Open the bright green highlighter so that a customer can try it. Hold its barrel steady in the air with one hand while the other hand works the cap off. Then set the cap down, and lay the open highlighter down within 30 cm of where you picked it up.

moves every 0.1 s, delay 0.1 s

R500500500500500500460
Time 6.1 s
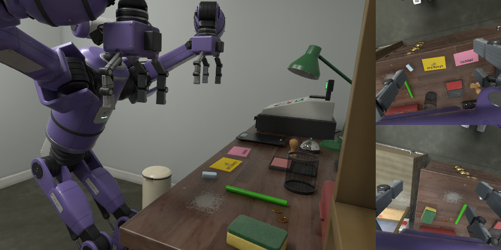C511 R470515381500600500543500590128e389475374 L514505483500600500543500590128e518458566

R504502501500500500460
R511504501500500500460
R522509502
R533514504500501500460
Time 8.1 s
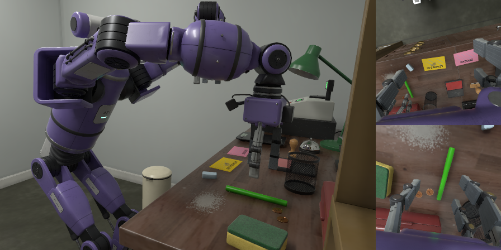C511 R545550393499600501547500588075e460482394 L514505483500600500543500590128e518458566

R512505501
R505501500
hold
R500500500500500499500
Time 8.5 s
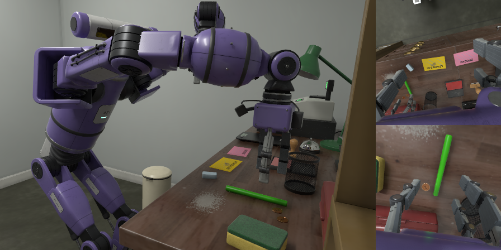C511 R550553394499600500547500588075e466485399 L514505483500600500543500590128e518458566

hold
R500500500500500500461
R500503499
R501508499
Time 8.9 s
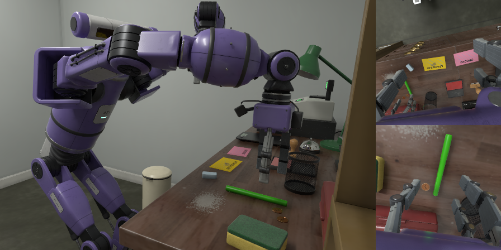C511 R550553394500600500547500588075e466485398 L514505483500600500543500590128e518458566

R503514499
R504520499
R504523500
R503521499
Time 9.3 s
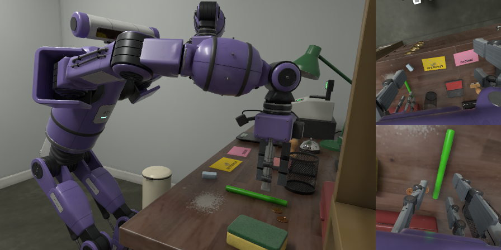C511 R551560393499600500547500588037e468489399 L514505483500600500543500590128e518458566

R502517499
R501513500
R500510500
R500507500
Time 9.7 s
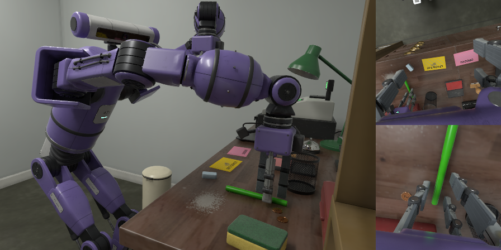C511 R552567393500600500547500588036e469493399 L514505483500600500543500590128e518458566

R500504500
hold
hold
R500500500500500500464
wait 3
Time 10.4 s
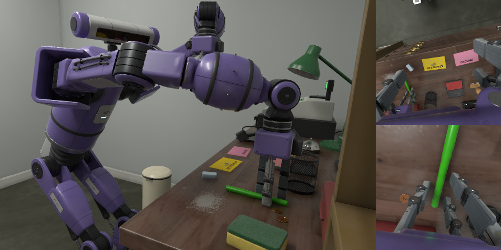C511 R552568393500600500547500588036e469494399 L514505483500600500543500590128e518458566

hold
hold
hold
hold
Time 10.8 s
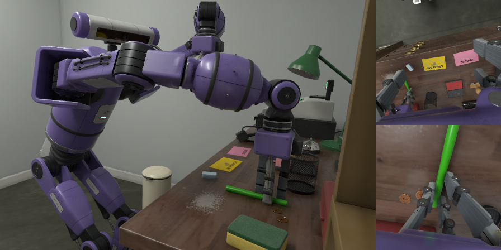C511 R552568393500600500547500588014e469494399 L514505483500600500543500590128e518458566

hold
hold
R499493501e497492500 L503506491498501502460
R497485502 L506512480495503504460
R495477503501501499500 L508519469492504505460
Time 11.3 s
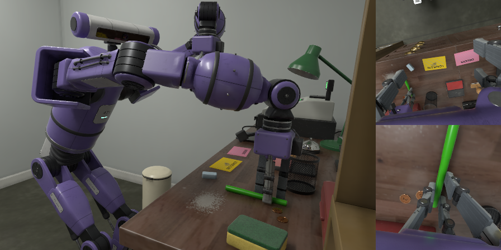C511 R552567393500600500547500588013e469493399 L514506481499600499544502590128e518458565

R493475505503502498500 L510524461490505507500
R492478507508503494500 L511526457489505508460
R492485510512505492500 L512526457488505507460e511519482
R491488512514506491500 L512526457488505507460e510519481
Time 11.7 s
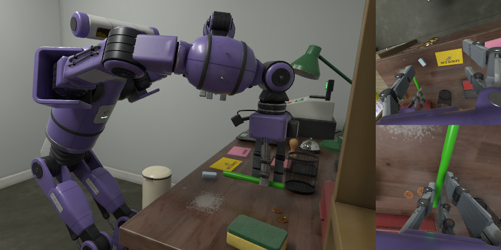C511 R549558395505600505549493587013e462487394 L519515466489598486549518585090e524466558

R492489513514506490500 L512526458488505508460
R492489512515506489500 L512527457488506508500
R492490512515506489500 L512526457488506507500
R492489512515506489500 L512526457488505507500
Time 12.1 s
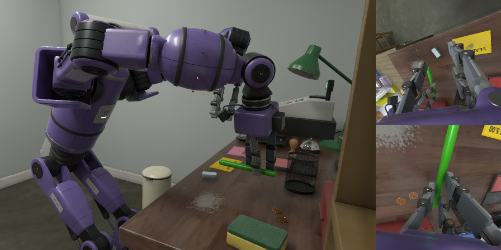C511 R545552401520595524554469578013e449486384 L525527448476593471553538576048e529476549

R492489512514505490500e468504485 L511525459488504507500
R493491510512504492500e475503489 L509521466490504506500
R495494507509503494500e484502493 L507515476493503504500
R498497504505502497500e491503496 L504508487496501502500
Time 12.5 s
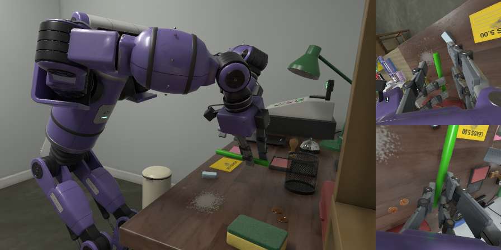C511 R542548405535585540554447565013e436488377 L530537431464584459554554565048e532489538

Re498501499
hold
hold
L498503498500500500486
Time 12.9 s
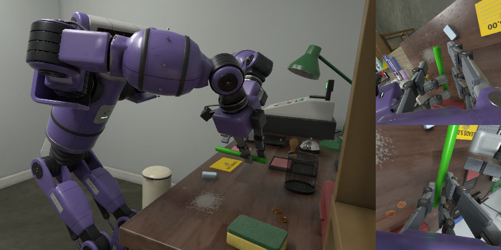C511 R541547406538582543554443562013e434488376 L531539428463582457553557562048e532492535

L496508495
L493513493
L492516492
L493514493e500504493
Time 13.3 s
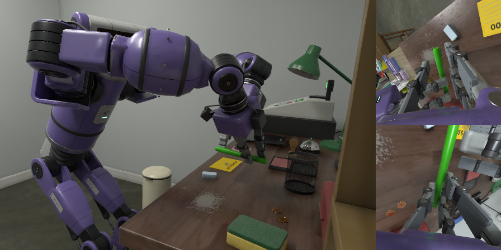C511 R541547406538582543554443562013e434488376 L530542426462582457554557562033e532493534

L495510495e499501495
Re500499500 L497504498500500501500
hold
hold
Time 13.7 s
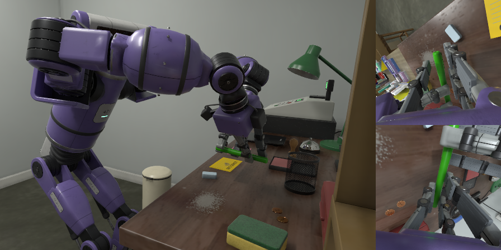C511 R542546406539582543553442562013e434487376 L528546423462582457553558562034e532494532

L501498499
hold
hold
L500500500500500500466
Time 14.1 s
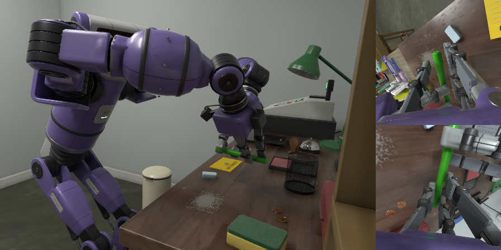C511 R541547406538582543554443562013e434488376 L528547423462582457553558562034e532495532

hold
L500500500
hold
hold
hold
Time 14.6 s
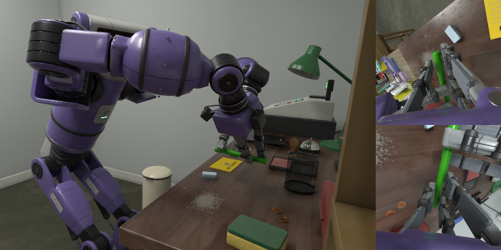C511 R541547406538582543554443562013e434488376 L528547424462582457553557562017e532495532

hold
hold
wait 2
L499500501
L497500503
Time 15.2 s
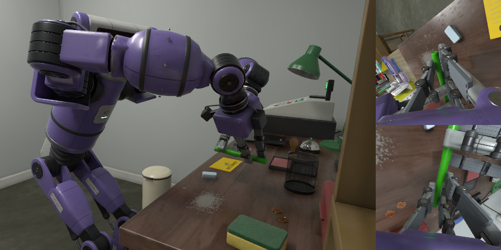C511 R541547406537582543553443562013e434488376 L528547423462582457554557562015e532495532

L493500506
L489500510e501494511
L486499513500500500500
L485499515
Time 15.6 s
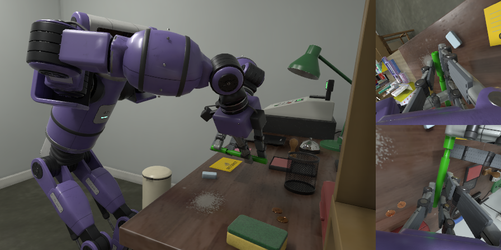C511 R541547406538582543554443562013e434488376 L524547426462582457553558562015e532494535

L487501514
L490501510
L495500505
hold
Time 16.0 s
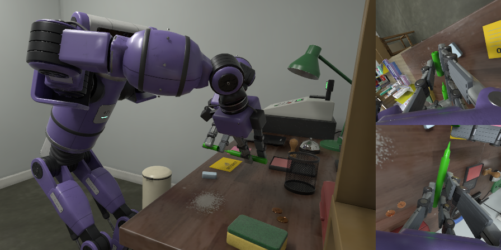C511 R541547406538582543554443562013e434488376 L519547431462582457553557562015e533493541

hold
hold
R494502493498500502500 L506502501503500497500
R486503486495500504500 L515505504506500494500
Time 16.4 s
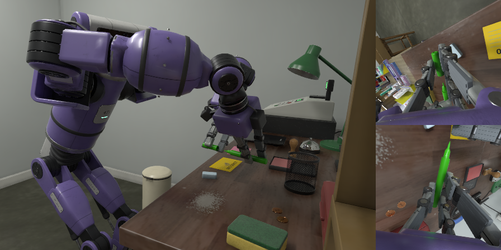C511 R541547406538582543554443562013e434488376 L519547432462582457554557562015e533493542

R479505478493500507500 L523509506509500492500
R474507473491500509500 L529511508511500489500
R472507470490500509500 L533512509513500488500
R471507470490500510500 L533511509513500487500e495488480
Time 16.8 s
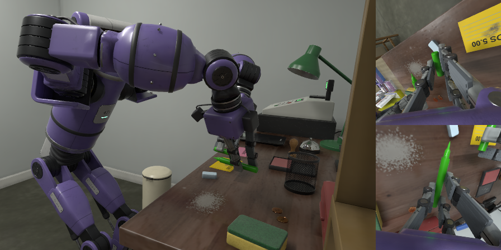C511 R532550396529590532559456568013e430486375 L530551435473592470560540569015e532490537

R471507469490500510500 L533511509513500487500e494488480
R472507470489500510500e493493500 L533511509512500487500e494491480
R471508470489500510500e493493500 L532513509512500488500e494495480
R472506470489500510500e493494500 L530512509511500488500
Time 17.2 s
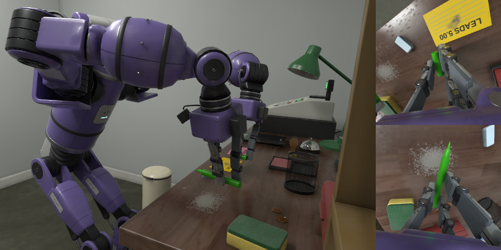C511 R520553382516597517564476573013e426484374 L544556439490599489565515575015e530486529

R471508471490500510500e494498499 L521517506509500491500
R473508473490500509500e495498499 L512520503505500495500
R480511479493500507500 L506522502
R489512488495500505500 L502518500500500499500
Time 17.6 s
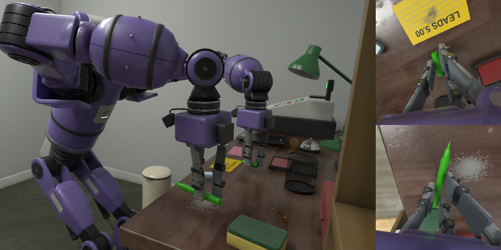C511 R508557369504600502565496576013e423482374 L552564442499600500565500576015e529487522

R495513495 L500512500
R499510499 L499506500
R500506500
L500501500
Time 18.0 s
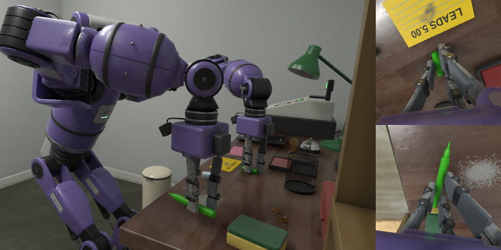C511 R506561367500600499565500576013e423483374 L552568442500600500565500576015e529489521

hold
hold
R500503500 L500500500500500500515
R500507500
R500511500
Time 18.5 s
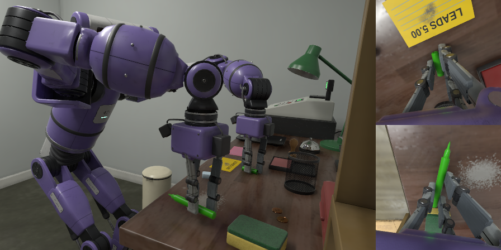C511 R506562367501600499565500576013e423484374 L552568442500600500565500576015e529489521

R500512500
R500511500
R500508499
R500505499
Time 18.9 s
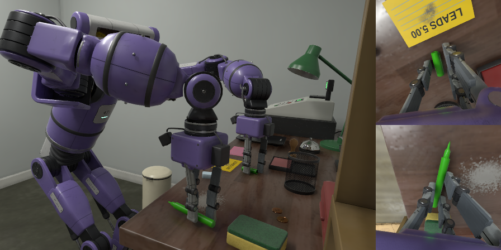C511 R506567367500600499565500576013e424486373 L552568442500600500565500576030e529489521

R500503500
hold
hold
hold
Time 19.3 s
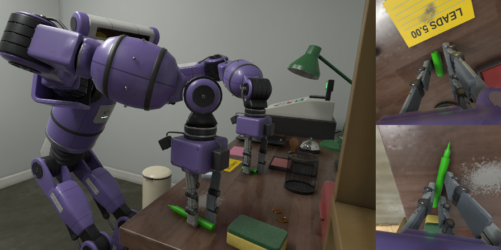C511 R506568367501600499565500576013e424486373 L552568442500600500565500576030e529489521

R500500500500500500523 L500497500
L500494500
L500490500
L499486501
R500497500 L497482502
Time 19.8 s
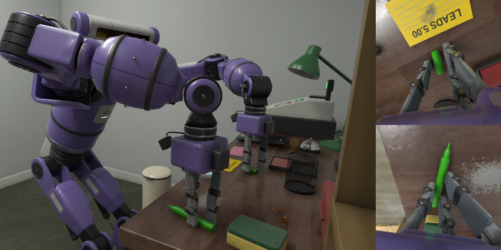C511 R506568367501600499565500576020e424486373 L552566442500600500565500576030e529488522

R499492500 L494479503
R497482502 L492476504
R493472504 L491474505
R489462506e484485501 L491474505
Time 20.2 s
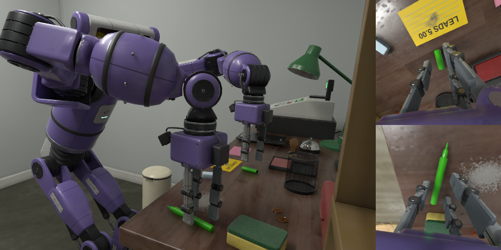C511 R506565367501600499565500576036e423485373 L549557443500600500565500576030e529483524

R487458507e483483502 L491475504
R488464506 L492481504
R491475504 L495486503
R496487502 L498493501
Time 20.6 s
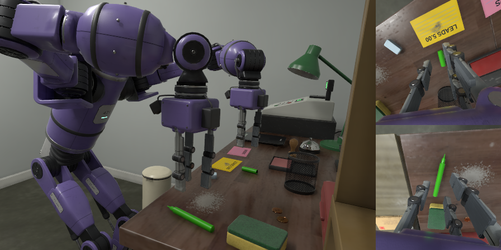C511 R500548370501600499565500576036e416479373 L546546445500600500565500576030e528478527

hold
R500500500
hold
hold
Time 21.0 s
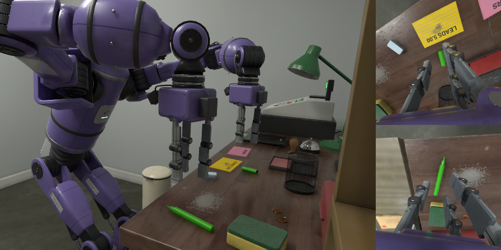C511 R499545370501600499565500576036e415478373 L545545445500600500565500576030e528477528

hold
hold
hold
hold
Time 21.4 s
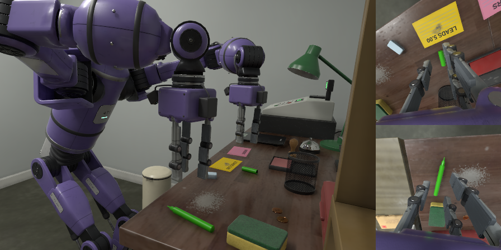C511 R499545370501600499565500576036e415478373 L545545445500600500565500576030e528477528

hold
hold
hold
hold
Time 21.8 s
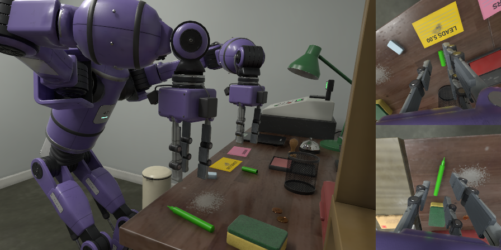C511 R499545370501600499565500576036e415478373 L545545445500600500565500576030e528477528

done
